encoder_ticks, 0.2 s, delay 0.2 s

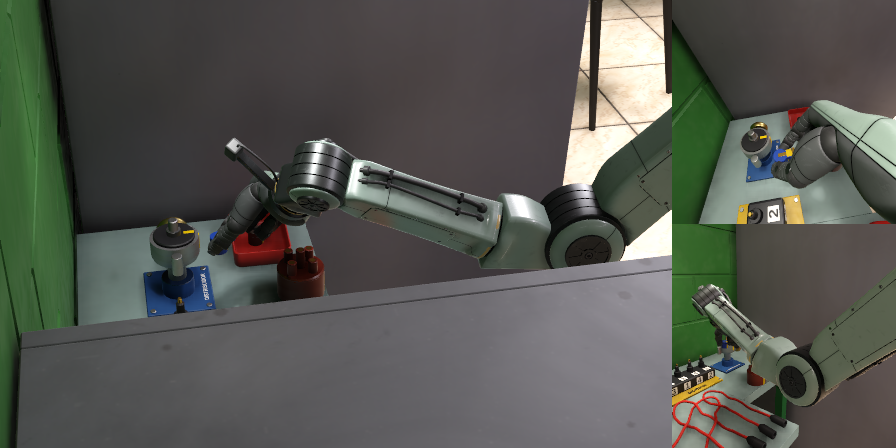R joints -13 36 76 -38 -86 114, 821 37 140, 64 10 -77, -2 -99 -14, 8, tips 19 36 149, 21 74 150, 8 53 77, -14 50 68. Torso joints 703. Camera 433 1272 1031, 15 -82 -56, -98 -19 1
1896,2453,2917,1613,1075,3348,8,19,36,149,21,74,150,8,53,77,-14,50,68,703

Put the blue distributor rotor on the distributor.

1944,2584,2742,1629,1140,3340,0,21,47,146,22,62,147,8,53,76,-14,52,67,703
